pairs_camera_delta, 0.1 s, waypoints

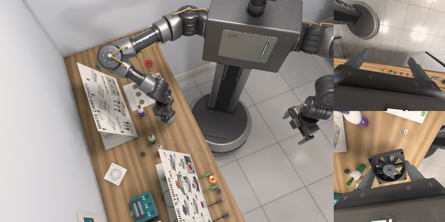R -12 9 1337, 6 41 91, 66 -70 28, 79. L 525 76 1046, 6 42 91, 33 85 -41, 110. Base. Camera 1338, -6 -42 -91

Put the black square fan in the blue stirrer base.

R: position x=-51 y=-61 z=+23 rotation rx=+0.6 ry=+0.9 rz=+2.8 grip=-8 | L: position x=+0 y=-1 z=+0 rotation rx=-0.2 ry=-0.3 rz=-0.5 | base forward=+0 left=+0 turn_left=+0.0
